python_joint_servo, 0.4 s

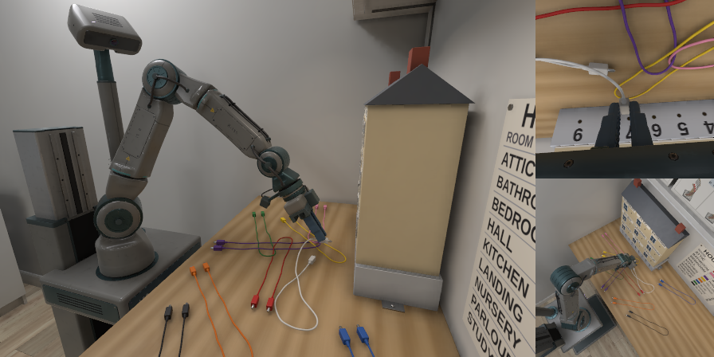R joints -45 21 -37 115 16 16 -1, 603 111 944, 55 0 -83, -2 100 -1, 11. Torso joints 435. Base. Camera 680 -521 1268, -31 91 -26, 95 32 -2
arm.servo_j([-0.794, 0.360, -0.641, 2.005, 0.287, 0.276, -0.026])
arm.gripper.move(0.011)
torso.move(0.435)
base.move(0.000, 0.000, 0.000)

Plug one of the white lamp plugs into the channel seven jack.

arm.servo_j([-0.663, 0.450, -0.520, 1.935, 0.364, 0.213, -0.079])
arm.gripper.move(0.000)
